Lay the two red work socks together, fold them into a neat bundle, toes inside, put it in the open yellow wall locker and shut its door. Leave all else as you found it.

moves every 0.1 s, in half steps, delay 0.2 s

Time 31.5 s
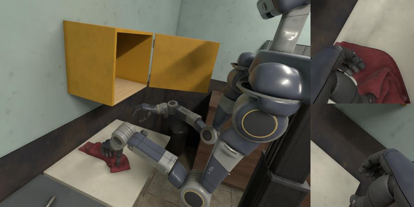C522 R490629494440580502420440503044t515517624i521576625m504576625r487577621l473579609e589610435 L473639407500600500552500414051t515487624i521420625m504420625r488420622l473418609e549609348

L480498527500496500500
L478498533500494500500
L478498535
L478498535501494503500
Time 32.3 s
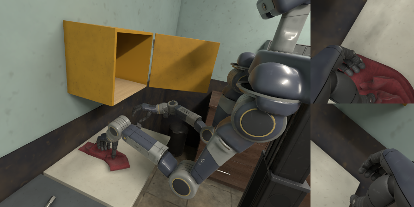C522 R490629494440580502420440503044t515517624i521576625m504576625r487577621l473579609e589610435 L464638420500600500557500418051t515486624i521420625m504420625r488420622l473418609e540605355

L472492533508478507500
L472492522506474506500
L467490510506470506500
L466492501506468508500
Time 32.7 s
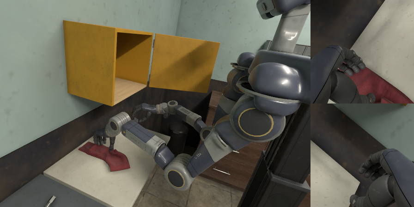C522 R490629494440580502420440503044t515517624i521576625m504576625r487577621l473579609e589610435 L458637428496600504569506428051t515486624i521420625m504420625r488420622l473418609e537602359

L463490496504466508500
L465494499503468505500
L466498501502472501500
L468508502498478493500
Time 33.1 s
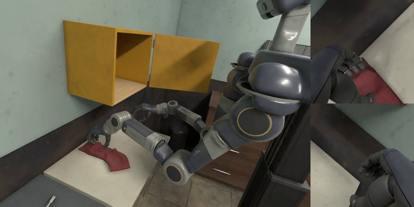C522 R490629494440580502420440503044t515517624i521576625m504576625r487577621l473579609e589610435 L451636430490599506582512444051t515486624i521420625m504420625r488420622l473418609e536600363

L470518507492484485500
L477524507491490482500
L486524504494496485500
L494520500497498491500
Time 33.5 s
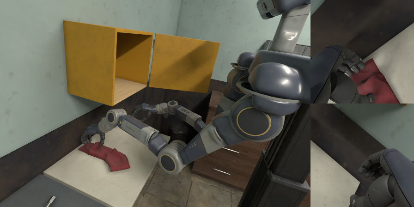C522 R490629494440580502420440503044t515517624i521576625m504576625r487577621l473579609e589610435 L442638431494600502592506462051t515486624i521420625m504420625r488420622l473418609e530594369

L498514499
L501508498499500497500
Lt500499501
L503508497t500498501i501500501
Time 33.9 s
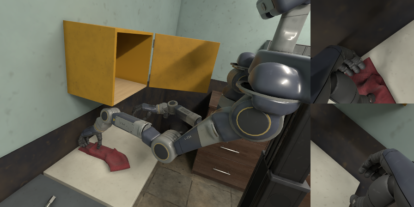C522 R490629494440580502420440503044t515517624i521576625m504576625r487577621l473579609e589610435 L440642432502600499593498464051t515487624i521421625m504421625r488420622l473418609e524588373

hold
Li501500501m499500501r500501500l500502500
L506508496t500494500i500505500m500504501r500505500l500506500
L508508494
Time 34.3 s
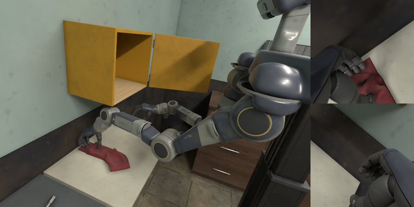C522 R490629494440580502420440503044t515517624i521576625m504576625r487577621l473579609e589610435 L440642432502600499593497464050t515487625i521422625m504421625r488420622l473418609e524588373

L510510495i500506500m500505500r500505500l500506500
L513510494t500495500i500505500m500505500r500505500l500505500
L513510494t500495500i500505500m500505500r500505500l500506500
L513510494t500495500i500506500m500505500r500505500l500505500
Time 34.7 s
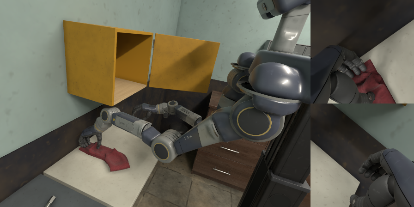C522 R490629494440580502420440503044t515517624i521576625m504576625r487577621l473579609e589610435 L440642432502600499593498464042t515483625i521427626m504426625r488426622l473425609e524588373

L513510494t500494500i500506500m500505500r500505500l500505500
L511508493t500494500i500506500m500505500r500505500l500505500
L511508493t501494500i500506500m500505500r500505500l500505500
L511510493t500493500i500506500m500505500r500505500l500505500
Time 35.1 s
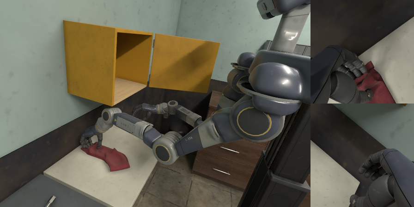C522 R490629494440580502420440503044t515517624i521576625m504576625r487577621l473579609e589610435 L442642431503600499593497464030t514477625i521433626m504432625r488432622l473432609e526590372

L511510493t500493500i500506500m500505500r500505500l500505500
L513510494t500493500i500506500m500505500r500505500l500505500
L511510493t500492499i500507499m500505500r500506500l500505500
L511510493t500492499i500507499m500505500r500506500l500505500
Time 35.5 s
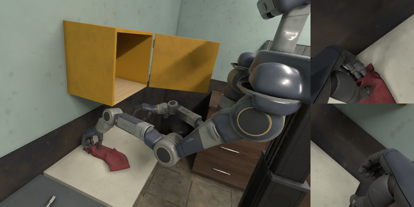C522 R490629494440580502420440503044t515517624i521576625m504576625r487577621l473579609e589610435 L443642431503600499593497464019t515472625i521439626m504437625r488437622l472437609e527591371

L511510493t500493500i500507500m500505500r500506500l500505500
L511510493t500498500i500506500m500506500r500506500l500505500
L511510493i500508498m500506499r500506500l500505500
L511510491i500505498m500507499r500506499l500505500
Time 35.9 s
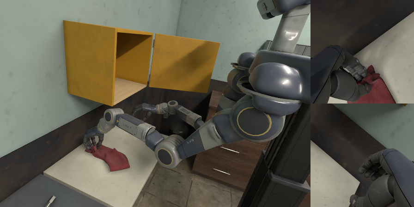C522 R490629494440580502420440503044t515517624i521576625m504576625r487577621l473579609e589610435 L444642430503600499593497464008t514466625i521444626m504442626r488444622l472443609e528592371

L511510493m500507499r500506499l501505500
Lm500507499
L508510494t501494499m500503499
Lt502476492i499512495m501506496
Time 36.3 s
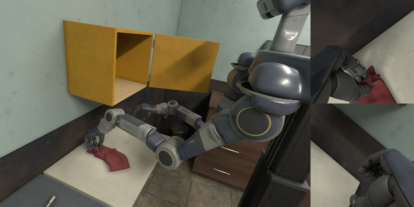C522 R490629494440580502420440503044t515517624i521576625m504576625r487577621l473579609e589610435 L445642430503600499593497464007t514468625i522446626m504447627r487451622l472450609e529593370

Lt505460481i498521490m501511493
Lt507452472i497526486m501514491
Lm501515492
Lt507454473
hold
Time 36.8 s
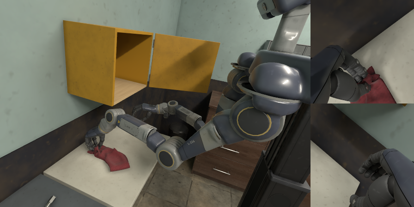C522 R490629494440580502420440503044t515517624i521576625m504576625r487577621l473579609e589610435 L446642430503600499593497464003t514465625i521447626m504447626r487452622l473451609e529593370

L504506493503502505500i497527486
L507500492504504512500
L510490491507506517500
L511480491511508525500t507454473i497528486
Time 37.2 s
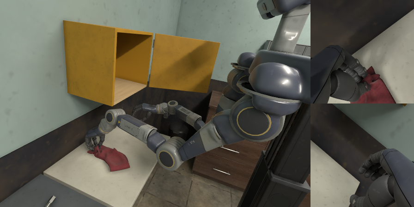C522 R490629494440580502420440503044t515517624i521576625m504576625r487577621l473579609e589610435 L446642430501600500593499464003t514465624i521447626m502447626r487452622l473451609e530594369

L516468489512512527500
L522462484512514527500
R503498499 L526458479511516523500i497529485m504516491
L532458475511518518500i497530485
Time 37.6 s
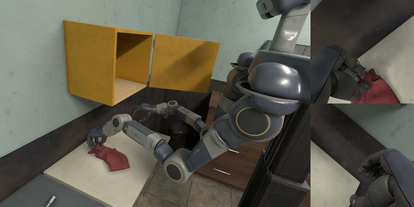C522 R490629494440580502420440503044t515517624i521576625m504576625r487577621l473579609e589610435 L447638428485599507589517458002t515463624i521446627m502447627r487452622l473451609e538601362

L537462470507518511500
L543470466503518503500
L544480464499520497500
L544492464494522492500
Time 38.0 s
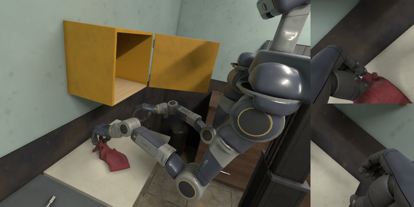C522 R490629494440580502420440503044t515517624i521576625m504576625r487577621l473579609e589610435 L454628423473595517580532449000t516462624i522445627m501447626r487453622l473451609e547607353

L541504467488520485500
L537516472485520482500
L528528478483520482500m504515492
L520536485481520481500
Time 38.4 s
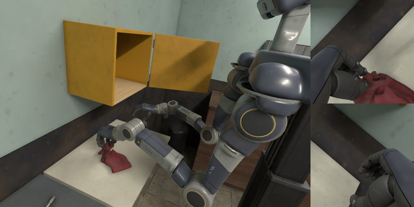C522 R490629494440580502420440503044t515517624i521576625m504576625r487577621l473579609e589610435 L463627416480597517572526436000t516461624i522445627m501449626r488453621l473451609e551609348

L511532491484516484500
L506524494487510489500
L505512497
L503504499499502497500
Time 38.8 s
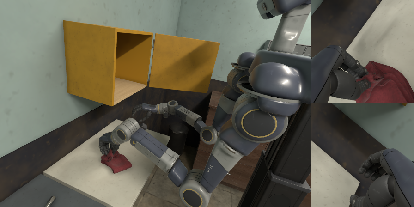C522 R490629494440580502420440503044t515517624i521576625m504576625r487577621l473579609e589610435 L468634412495600506564508424000t517461624i522445627m504449626r488453621l473451609e548608348

L503500499
hold
hold
L500498500498500499500t504459475i496530485m501514492r500499500l499499500
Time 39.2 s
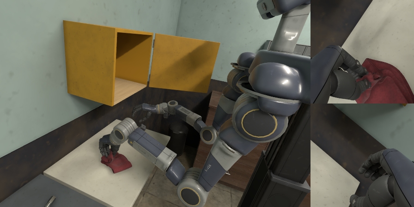C522 R490629494440580502420440503044t515517624i521576625m504576625r487577621l473579609e589610435 L469635412498600503562504422000t517461624i522445627m504449626r488453621l473451609e547608349

L500498500496500499500t501474487i498515493m500502496r499489502l497491502
L502498501495500496500t498506499i499490499m500482500r498476502l497477503
L502498501495500496500t497528501i499473499m500470500r499466501l499470501
L501498498495500496500t498534501i498474498m501472499r500477499l502473498
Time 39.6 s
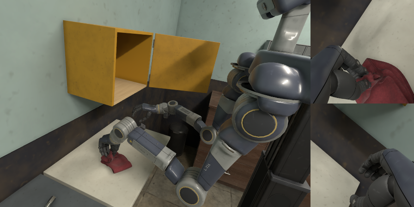C522 R490629494440580502420440503044t515517624i521576625m504576625r487577621l473579609e589610435 L469635412499600501563502422000t518460624i522444627m504446626r487447623l471446610e546608349

L501498498i499479498m500482499r502489498
L502498501497500497500t500510499i500493499m500494499r501494498l502492498
L502498501495500496500t500501500r501496499
Lt500498500
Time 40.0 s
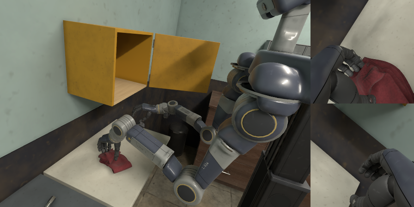C522 R490629494440580502420440503044t515517624i521576625m504576625r487577621l473579609e589610435 L469635412502600498563498422060t515491624i521416625m504416625r487420622l472416610e544607350

L500496500497500497500i500501500
L501496498495500496500
L503498499
L502498501497500497500
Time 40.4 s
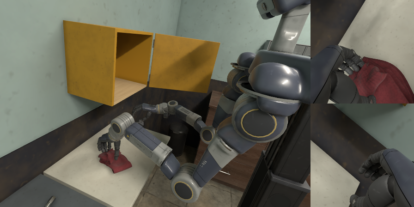C522 R490629494440580502420440503044t515517624i521576625m504576625r487577621l473579609e589610435 L468635412504600495563493422059t515490624i521416625m504416625r488417621l472414609e542606352

L503498499495500496500
L507498492
L514500484
L522498473
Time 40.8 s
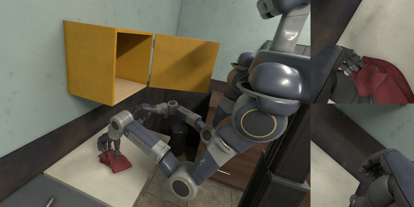C522 R490629494440580502420440503044t515517624i521576625m504576625r487577621l473579609e589610435 L469634412506599492562489423059t515490624i521417625m504416625r488416621l472414609e540605353

L527498465
L529500463
L529500463
L529498463
